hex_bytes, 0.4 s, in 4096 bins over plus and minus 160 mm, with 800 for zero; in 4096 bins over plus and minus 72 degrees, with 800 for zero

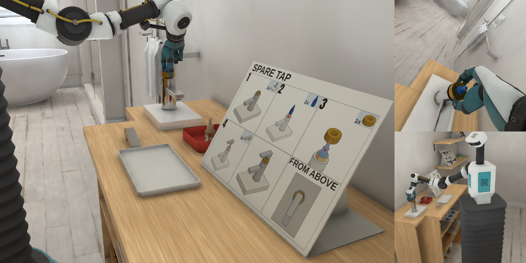R -99 273 1347, 0 100 0, -23 0 97, 40, tips 13 19 124, 24 75 125, 6 74 125, -10 40 63, -21 39 57. Base. Camera 1286, 0 34 94, 100 0 0

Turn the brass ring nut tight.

8088037FC807806BBFBC080776283880083F81980583D8228017FF7DB7F98017EC800800800
